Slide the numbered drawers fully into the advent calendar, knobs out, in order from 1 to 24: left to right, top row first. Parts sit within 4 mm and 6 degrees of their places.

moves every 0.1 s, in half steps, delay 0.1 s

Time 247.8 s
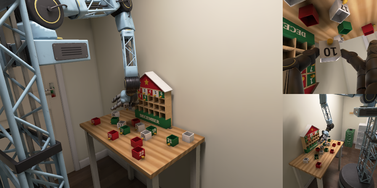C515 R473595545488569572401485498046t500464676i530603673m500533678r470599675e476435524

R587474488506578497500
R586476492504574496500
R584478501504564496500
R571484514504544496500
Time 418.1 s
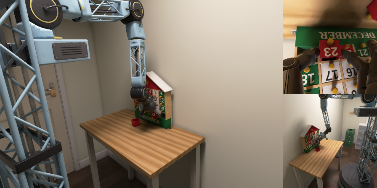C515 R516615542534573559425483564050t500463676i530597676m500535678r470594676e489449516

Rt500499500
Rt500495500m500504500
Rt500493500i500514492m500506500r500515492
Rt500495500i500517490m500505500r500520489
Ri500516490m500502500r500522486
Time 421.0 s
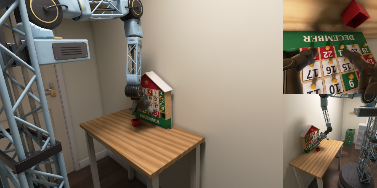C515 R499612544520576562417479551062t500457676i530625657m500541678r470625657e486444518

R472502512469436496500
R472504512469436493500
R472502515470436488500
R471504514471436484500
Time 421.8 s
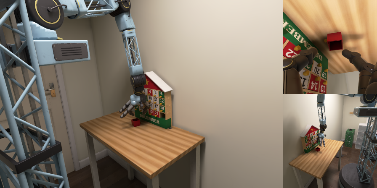C515 R485614549493595531404502471062t500457676i530625657m500541678r470625657e467435529

R490502505491482492500
hold
hold
hold
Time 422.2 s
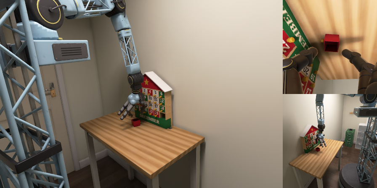C515 R484615549494597525409505460062t500457676i530625657m500541678r470625657e464435530

R495516509500498500500
R491534516
R489546515500498500500
R493544510
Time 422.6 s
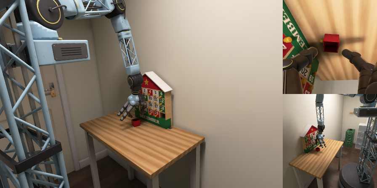C515 R482619552493597525409505459062t500457676i530625657m500541678r470625657e463440532

R496542504
R499540501
R500540500
R501536499
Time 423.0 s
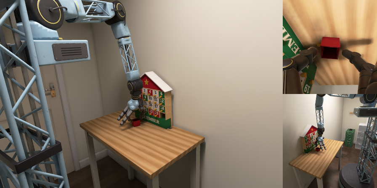C515 R482628553493597525409505459062t500457676i530625657m500541678r470625657e463449534

R501522499
hold
hold
hold
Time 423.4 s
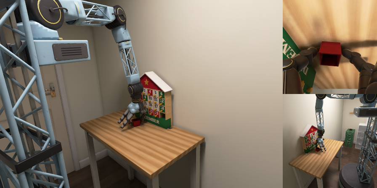C515 R482632552494597525409505459062t500457676i530625657m500541678r470625657e463452534

Rt500503500m500496500
Rt500505500m500495500
Rm500494500
Rt500505500m500494500
Rt500505500m500495500
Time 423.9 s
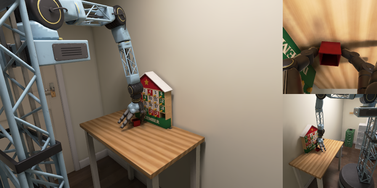C515 R482632552494597525409505459053t500460676i530625657m500537679r470625657e462452534

Rt500501500m500498499
Rt500502499i500498502m500495498r500498502
Ri500496504r500496504
Rt500503499i500494505m500494499r500494505
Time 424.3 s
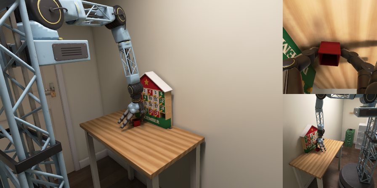C515 R482632552494597525409505459049t500462676i530624658m500534678r470624658e462452534

Rt500504500m500496500
Ri500496503r500496503
Ri500495503r500495503
Ri500495503m500495499r500495504
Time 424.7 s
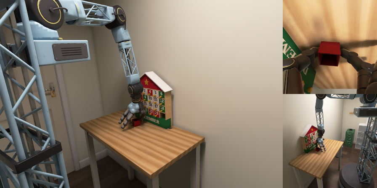C515 R482632552494597525409505459049t500462676i530617663m500534678r470617663e462452534

R500484500t500505499i500493505m500491498r500493505
R500454500i500492505m500490498r500492505
R500424500500502500500t500506499i500492505m500489498r500492505
R501408496500506500500i500492505m500490498r500492505e502410483
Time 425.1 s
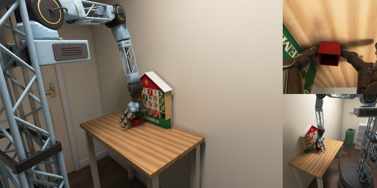C515 R482626552494596526409505459048t500462676i530609669m500534678r470609669e462443533

R505418486500522500500i500492505r500492505e494418486
R510444471500548500500i500492504r500492504e483444495
R511474461501570501500i500493504
R514492458501578501500
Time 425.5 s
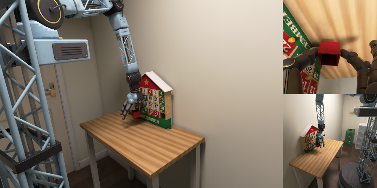C515 R483611548500596527402505481048t500462676i530599674m500533678r470600674e459431532

R515500457500578500500i500496502r500496502
R517502455499576499500
R515502457499576499500
R515502457500576500500
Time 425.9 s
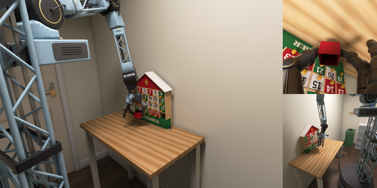C515 R487611540514596523407505537048t500462676i530595676m500533678r470595676e454432534

R515502460500576500500
R517502458500578500500
R515502460499578499500
R515502460499576499500
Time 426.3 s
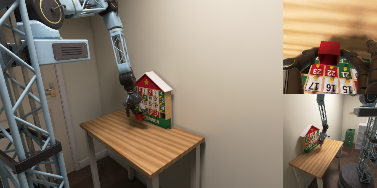C515 R491611531524596513441504581048t500462676i530594677m500533678r470595677e452432535

R517506461499576499500
R518510460499576499500
R516524465499566501500
R510544477500546500500
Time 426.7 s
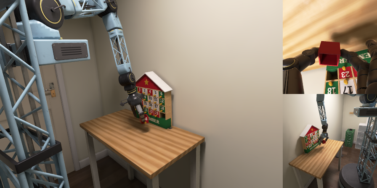C515 R495613522528596498492505600048t500462676i530594677m500533678r470595677e452435536

R506560484499526499500
R501564493499510499500
R500560500
R500556500
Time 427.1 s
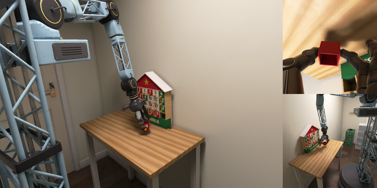C515 R496625519527596492509505599048t500462676i530594677m500533678r470595677e452448538

R500542500
hold
R500504500
hold
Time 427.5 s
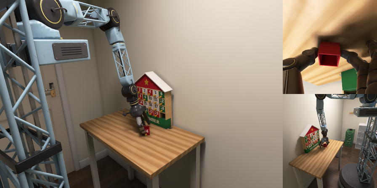C515 R496632520527596493508505600048t500462676i530595677m500533678r470595677e452453539

hold
Rt500503499m500495499
Rt500501500m500500501
Rt500499500m500501500
Rt500499500
R500500500t500499500m500501499
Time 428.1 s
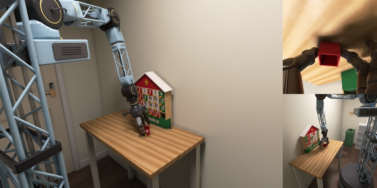C515 R496632519527596493508505600051t500461676i530594677m500536678r470595677e453453538

Rt500498500
Rt500494500i500502499m500505500r500502499
Ri500516492m500506500r500516491
Rt500496500i500519489r500520488
Rt500499500i500518489r500520487
Ri500513491m500501500r500515490
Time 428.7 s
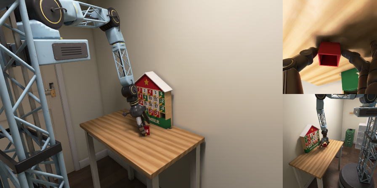C515 R496632519527596493508505600061t500456676i530609669m500541678r470610668e452453538

Ri500512491r500510492
Ri500509493r500507494
hold
Rr500503497
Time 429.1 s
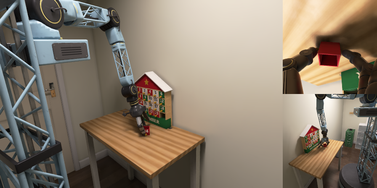C515 R496632519527596493508505600062t500456676i530623659m500541678r470619662e452453538

R500482500t500501500m500499500r500503497
R500452500i500501499r500503497
R500432497501490499500r500503497
R503430491504470493500r500503497
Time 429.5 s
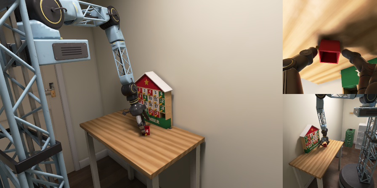C515 R496626520528596493508505600061t500457676i530624657m500541678r470617663e452445538

R502448486508450488500e501460493
R502472483511436485500r500505496
R506490479514428485500
R508498480518424487500
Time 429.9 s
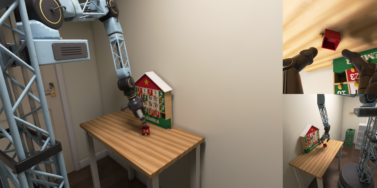C515 R496617517534593510471500596060t500457676i530625657m500540678r470617664e453442537

R508500480521422489500r500505496
R506502479524422492500r500505496
R509502478524422495500
R511500480524424498500
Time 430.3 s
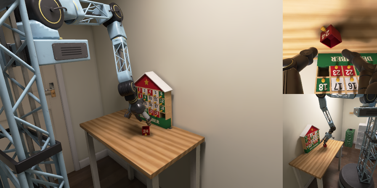C515 R497616514527588540425492566060t500457676i530625657m500540678r470623658e463453534

R513500480524424500500
R513500480526424505500r500502498
R512500481521432506500
R509500484517446508500
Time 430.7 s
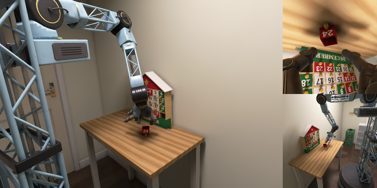C515 R499615511498579561403485517060t500457676i530625657m500540678r470623659e475466528

R504502490510464507500r500503497
hold
R501502499501496501500
hold
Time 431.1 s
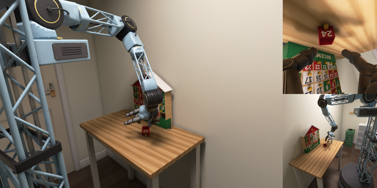C515 R499615509482575563402481495060t500457676i530625657m500540678r470622659e478470525

hold
hold
R498514514
R498530526
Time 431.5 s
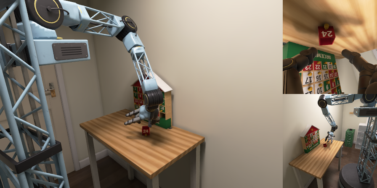C515 R500616509482575563402481496060t500457676i530625657m500540678r470622659e478470525

R500540527
R499540518
R499542507
R499542501
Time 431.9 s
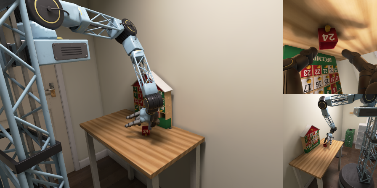C515 R499624514482575563402481495060t500457676i530625657m500540678r470622659e477477525

R500540500
R500536500
R500520500
R499508499
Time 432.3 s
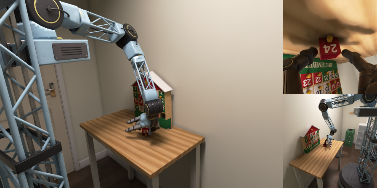C515 R499632514482575563402481495060t500457676i530625657m500540678r470622659e478483524

hold
hold
Rt500504500m500496500r500502498
Rt500505500m500495500
Rt500505500m500495500
